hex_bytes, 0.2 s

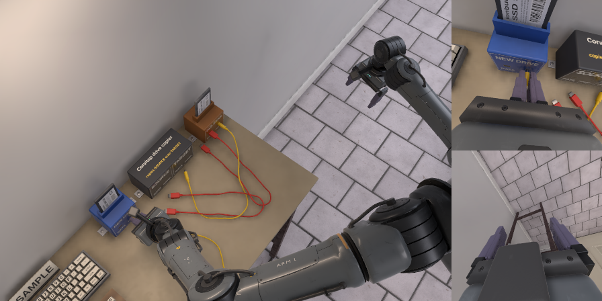R 460 1182 862, -10 99 1, 60 7 -80, 94. L -237 1241 446, -57 69 45, 62 0 78, 9. Base. Camera 2144, 1 88 48, 100 -2 0

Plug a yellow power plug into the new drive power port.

80080080080080080000088180084A800800800FFF800800800
